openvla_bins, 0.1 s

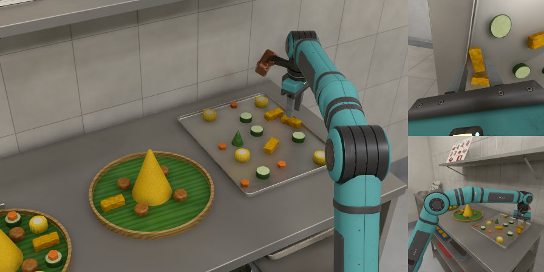R 280 -81 1772, -2 81 58, -60 46 -66, 38. Base. Camera 1023, 2 -81 -58

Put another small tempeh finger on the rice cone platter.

127 128 128 128 128 128 88 128 128 128
